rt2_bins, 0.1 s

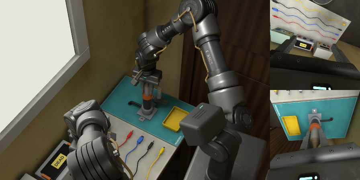R 455 -485 153, 0 0 -100, 100 2 0, 24. L 457 -11 356, 0 0 -100, 0 100 0, 110. Camera -5 590 1591, 27 -57 -78, -91 -41 -2

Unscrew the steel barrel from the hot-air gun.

0 128 128 127 128 128 133 164 128 128 128 128 128 128 0
